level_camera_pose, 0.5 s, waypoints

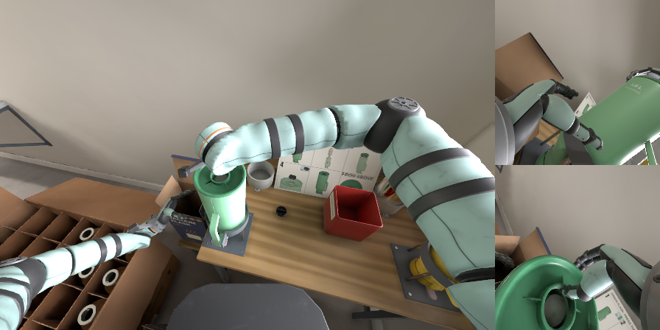R -84 376 344, -3 99 15, -23 -15 96, 38, tips 13 13 104, 18 64 105, 4 64 105. L -205 552 306, 95 -31 -5, -3 5 -100, 81, tips 13 11 103, 17 -85 105, 3 -90 105. Base. Head 0 45. Camera 735, 0 75 66, 100 0 0
R479594336497599515477485596038t500500500i500500500m500500500 L449638327595469495497505400081t500500500i500500500m500500500 B500500500 E500500

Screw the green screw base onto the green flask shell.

R481594336499599516495484599024t507540485i498474492m500484495 Lt500499500i500496499
